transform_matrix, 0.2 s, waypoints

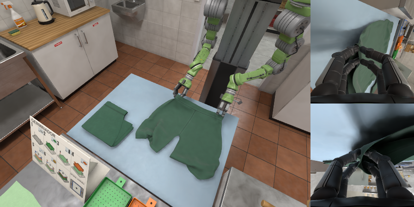R 394 -234 901, 68 -17 -71, 23 97 0, 0, tips 18 -8 148, 18 6 148, -18 6 148, -18 -9 148. L 396 88 905, 72 0 -70, 70 0 72, 0, tips 18 1 142, 18 -9 147, -18 -9 147, -18 2 142. Base. Camera 1151 22 1764, -55 -32 -77, -51 86 1
right matrix: -0.690 0.234 0.685 0.394 0.166 0.972 -0.166 -0.234 -0.705 -0.001 -0.709 0.901; gripper: 0.000; thumb: 0.018 -0.008 0.148; index: 0.018 0.006 0.148; middle: -0.018 0.006 0.148; ring: -0.018 -0.009 0.148
left matrix: -0.002 0.697 0.717 0.396 1.000 0.004 -0.001 0.088 -0.003 0.717 -0.697 0.905; gripper: 0.000; thumb: 0.018 0.001 0.142; index: 0.018 -0.009 0.147; middle: -0.018 -0.009 0.147; ring: -0.018 0.002 0.142
base: 0.000 0.000 0.000

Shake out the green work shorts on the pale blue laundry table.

right matrix: -0.700 0.235 0.674 0.375 0.169 0.972 -0.163 -0.234 -0.694 0.000 -0.720 0.885; thumb: 0.018 0.025 0.126; index: 0.018 -0.038 0.114; middle: -0.018 -0.038 0.114; ring: -0.018 0.035 0.115
left matrix: -0.003 0.710 0.705 0.377 1.000 0.004 0.001 0.088 -0.002 0.705 -0.710 0.888; thumb: 0.019 -0.018 0.130; index: 0.018 0.032 0.117; middle: -0.018 0.031 0.118; ring: -0.018 -0.028 0.121
